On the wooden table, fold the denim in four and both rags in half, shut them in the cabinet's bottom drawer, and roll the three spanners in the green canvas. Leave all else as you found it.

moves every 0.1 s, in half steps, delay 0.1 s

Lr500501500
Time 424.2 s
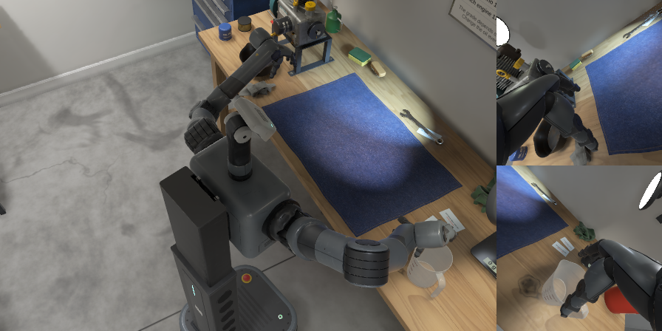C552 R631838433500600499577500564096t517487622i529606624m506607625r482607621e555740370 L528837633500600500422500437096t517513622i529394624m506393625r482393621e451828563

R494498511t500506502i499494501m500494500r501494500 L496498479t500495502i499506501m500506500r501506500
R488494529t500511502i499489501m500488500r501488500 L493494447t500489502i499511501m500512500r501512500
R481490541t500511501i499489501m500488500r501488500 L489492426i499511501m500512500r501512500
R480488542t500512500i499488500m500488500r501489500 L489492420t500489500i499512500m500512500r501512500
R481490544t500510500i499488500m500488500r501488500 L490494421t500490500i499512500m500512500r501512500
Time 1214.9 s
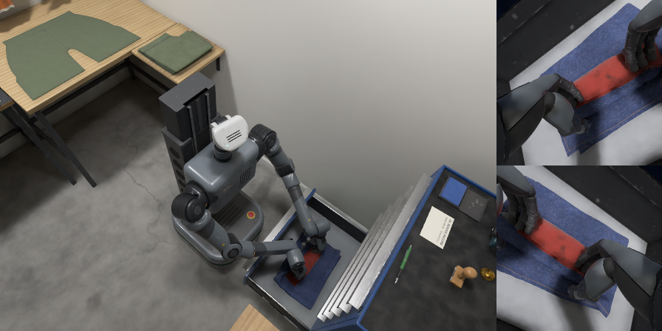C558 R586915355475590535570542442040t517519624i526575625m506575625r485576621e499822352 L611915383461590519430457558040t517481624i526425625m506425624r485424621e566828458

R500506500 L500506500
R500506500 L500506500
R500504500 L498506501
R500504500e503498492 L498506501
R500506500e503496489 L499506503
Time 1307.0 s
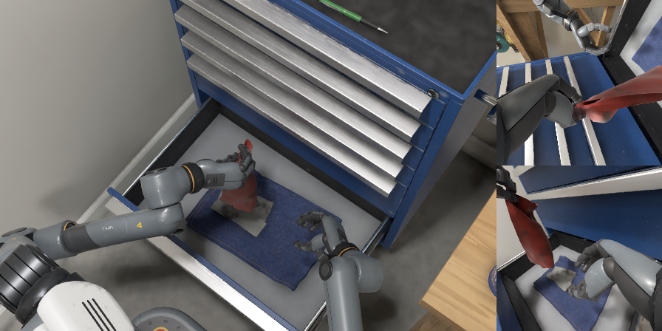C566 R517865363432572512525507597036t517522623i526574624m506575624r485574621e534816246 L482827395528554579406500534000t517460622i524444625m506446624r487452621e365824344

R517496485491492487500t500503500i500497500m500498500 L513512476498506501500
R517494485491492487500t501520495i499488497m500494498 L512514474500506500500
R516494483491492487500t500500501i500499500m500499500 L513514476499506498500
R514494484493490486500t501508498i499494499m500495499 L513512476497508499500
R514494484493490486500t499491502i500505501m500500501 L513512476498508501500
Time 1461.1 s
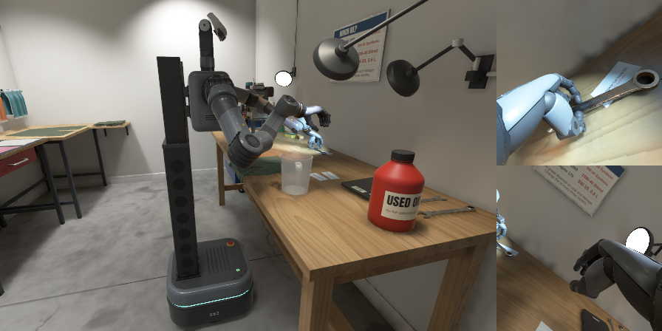C518 R583537527552582523575443534019t517529624i525565625m506565624r486566621e500542432 L612592636500600500407500463004t516468608i525439609m506455563r486457556e506510641

hold
hold
hold
L498502499
L497506501
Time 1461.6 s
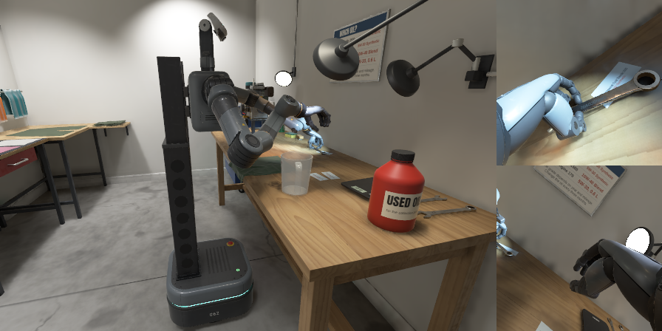C518 R583537527552582523575443534019t517529624i525565625m506565624r486566621e500542432 L612592636500600501407500463004t516468608i525439609m506455563r486457556e506510641

hold
hold
hold
L500500500
hold
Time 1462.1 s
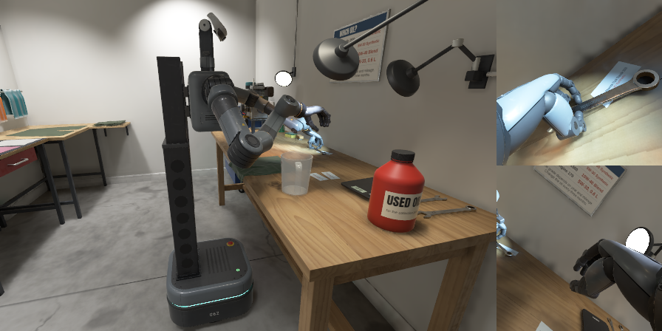C518 R583537527552582523575443534019t517529624i525565625m506565624r486566621e500542432 L612592636500600500407500463004t516468607i525438609m506455563r486457556e506511641

hold
hold
Lt502493497i499507497
Lt500499500i500501500
Lt500501500i500499500
Lt500502500i500498500
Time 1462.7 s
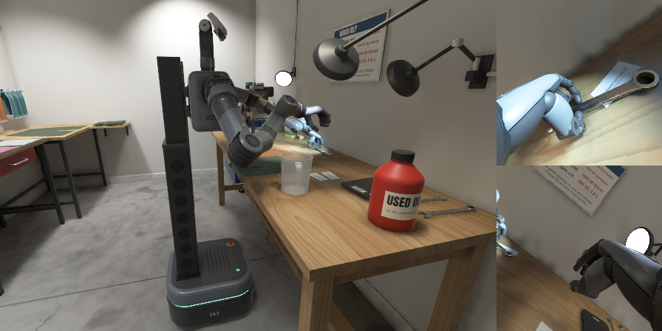C518 R583537527552582523575443534019t517529624i525565625m506565624r486566621e500542432 L612592636500600500407500463005t516468608i525438610m506455563r486457556e506511641

Lt500503500i500498499
Lt500503500i500497500
Lt500508501i501493500m500501504r500502504
Lm500500506r500503506
Lt501506501m500500506r500502507
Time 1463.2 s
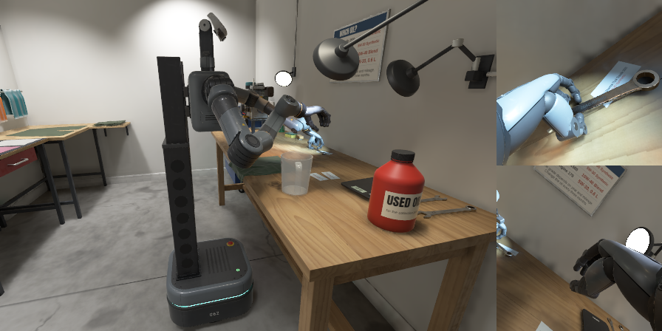C518 R583537527552582523575443534019t517529624i525565625m506565624r486566621e500542432 L612593636500600501407500463013t516474608i526433609m506456565r487458558e506511641

Lt501502499m500500506r500501506
Lm500500505r500500504
Lm500501505r500500503
Lm500500503
hold
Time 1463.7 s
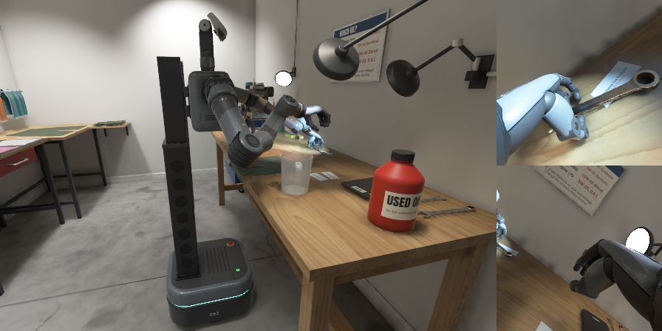C518 R583537527552582523575443534019t517529624i525565625m506565624r486566621e500542432 L612592636500600501407500463018t517477607i526430609m506456574r487460566e506511641

hold
L500502496500502500500
L501504489500504500500
L502504487500506500500
L501502489
L501502494498502499500
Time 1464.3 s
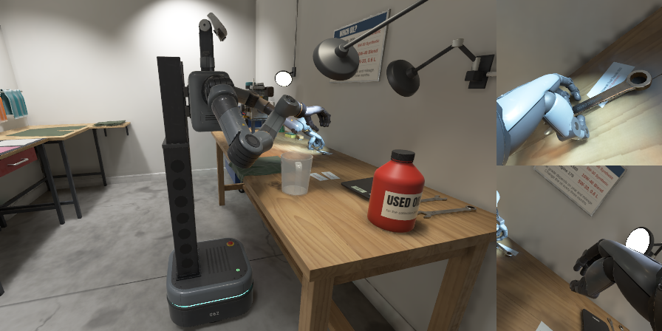C518 R583537527552582523575443534019t517529624i525565625m506565624r486566621e500542432 L612593634500600501406500466018t517477607i526430609m506456575r487459566e506511640

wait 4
Li500500499
L500502500
hold
L500502500
Li500500501
Lt500501501
hold
hold
Lt500495500i499505500
hold
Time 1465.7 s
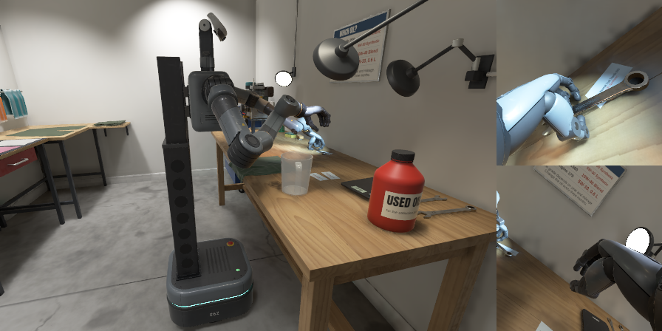C518 R583537527552582523575443534019t517529624i525565625m506565624r486566621e500542432 L613593633500600500406500466017t517477608i526431609m506456575r487459566e506511640

hold
Li499505500
hold
Lt500498500i499505500
Lt500497500i500499500
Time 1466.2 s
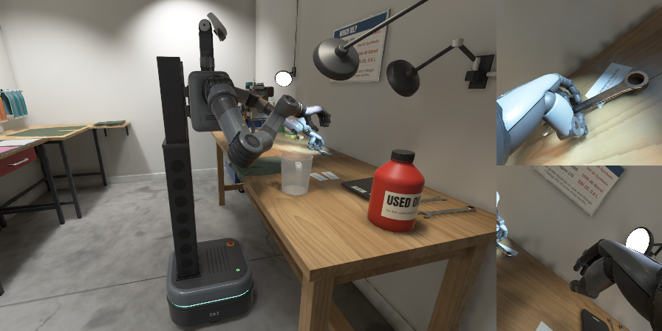C518 R583537527552582523575443534019t517529624i525565625m506565624r486566621e500542432 L613593633500600500406500466009t517472607i525438609m506456575r487459566e506511640

hold
Lt501496499i500505498m500500499r500500499
Lt501491496i499512494m500500497r500500497
Lt502486493i499517491
Lt502486494i499514492m500500497r500500497
Lt503485494i499514493m500500497r500500497
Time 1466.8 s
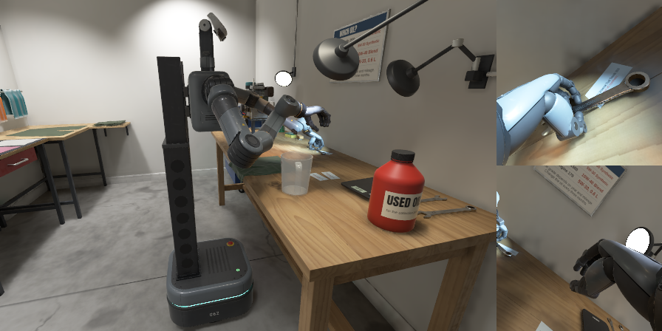C518 R583537527552582523575443534019t517529624i525565625m506565624r486566621e500542432 L613593633500600500406500466004t517469606i525441607m506456572r487459564e506511640

Lt503487495i499512494m500500497
L500504500t502491497i499510496m500500497r500500497
Lt502494498i499507497m500500497
Lt502497499i500505498r500499498
Lt502499499i500503499m500501500r500499501
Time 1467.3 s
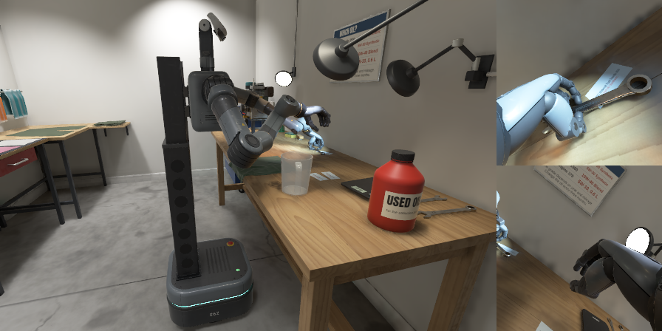C518 R583537527552582523575443534019t517529624i525565625m506565624r486566621e500542432 L613593633501600500406500466005t516470607i525441608m506456567r487459559e506511640

Lm500500502r500500502
L500498500m500500503r500500503
L500492500t501498500
L500486500
L500480500t501496499i500505498m500500501
L500478500
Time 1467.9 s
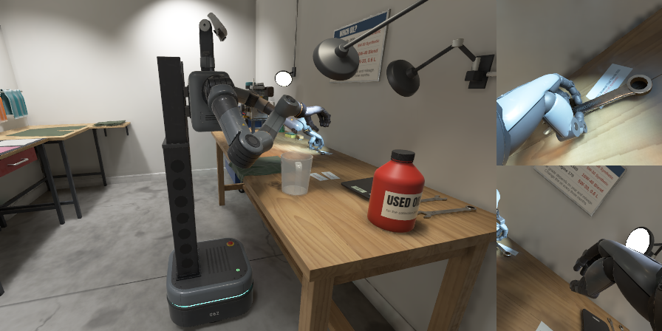C518 R584537527552582523575443534019t517529624i525565625m506565624r486566621e500542432 L612592633500600500406500466006t517470607i525441609m506456570r487459562e506510641

L500478500t501493498i500505498
L500478500t501493497i499506498m500500499
L500478500t501492497r500500499
L500484500t501491496i499507497
hold
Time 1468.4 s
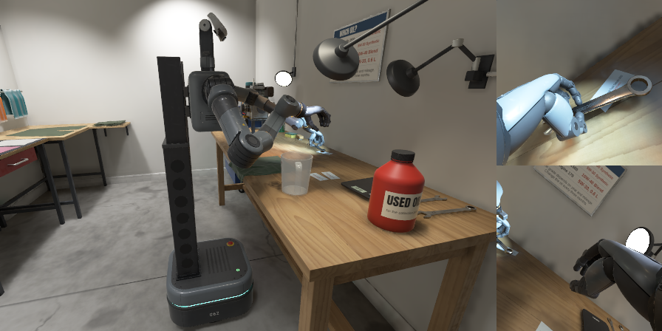C518 R583537527552582523575443534019t517529624i525565625m506565624r486566621e500542432 L613587633500600500406500466005t517470608i525441609m506456570r487459562e505508643

Lt502490496i499508496m500500499r500500499
hold
L498498499t502489495i499509495m500500498r500500499
Lt502488494i499510495r500500499
Lt503486494i499511495m500500498
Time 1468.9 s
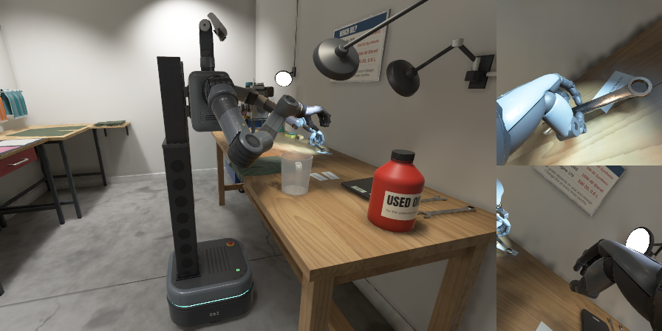C518 R583537527552582523575443534019t517529624i525565625m506565624r486566621e500542432 L612586633500600500406500466004t516470608i525442609m506456569r487459561e505507643

hold
Lt503485492i499510495r500499499 B499500500
Lt503484491i499510495m500500499 B492500500
Lt504483490r500499498 B478500500
Li499511494m500499499 B463500500
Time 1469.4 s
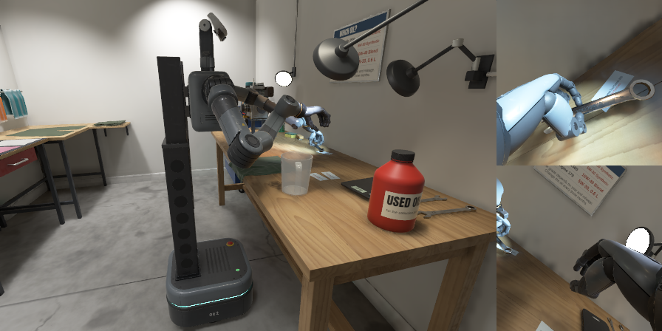C518 R582538526552582523575443534019t517529624i525565625m506565624r486566621e496542431 L611587633500600500406500466004t515470609i525444608m506456566r487458559e501507642

Lt505482490m500499499 B452500500
L490488497 B445500500
Lt505481489i499512494m500500499r500500499 B444500500
B447500500
Lt505480488i499513493m500500499 B456500500
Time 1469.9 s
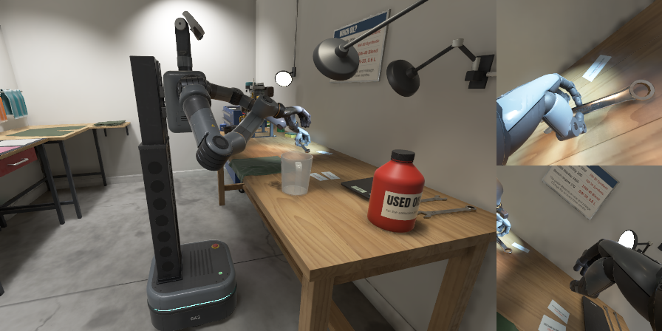C518 R557537520552582523575443534019t517529624i525565625m506565624r486566621e474542426 L586585626501600500406501466004t516470609i525444608m506455565r487458558e479507636

B468500500
B484500500
hold
hold
hold
